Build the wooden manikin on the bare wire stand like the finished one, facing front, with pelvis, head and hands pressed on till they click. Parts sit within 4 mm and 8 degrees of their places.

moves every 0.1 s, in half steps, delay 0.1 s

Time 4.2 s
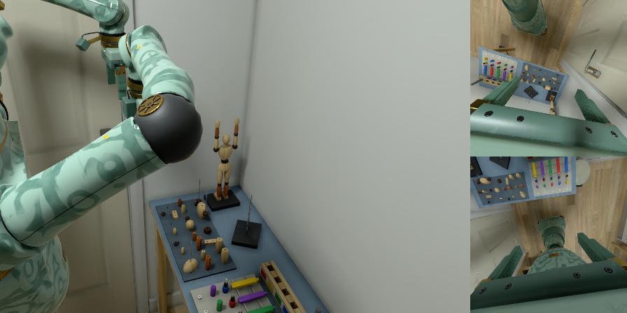C532 R459619442501600499548499412110e481567373 L421620524500600500452500587110e351548512

R500494500e498494499 L500494500
Re498496499
hold
hold
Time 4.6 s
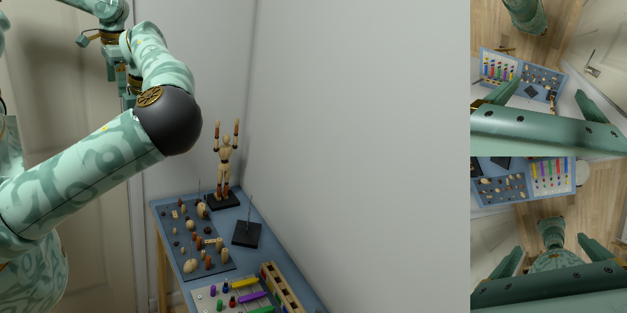C532 R460618442501600499548499412110e481566373 L421620524499600500452500587110e351547512

B500501498
B500503493
B500507485
B501511477
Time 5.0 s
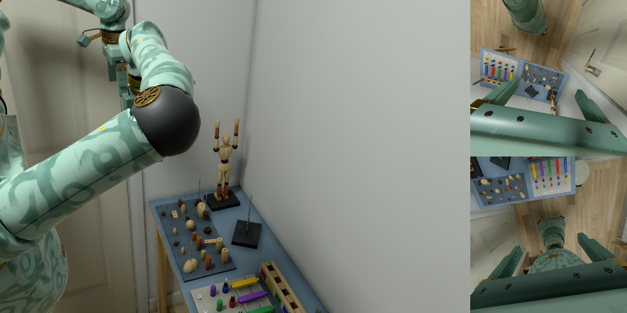C532 R460618442501600499546499411110e480566372 L423619524500600500453500588110e353547513

B501515469
B502518462
B502522454
B502525448
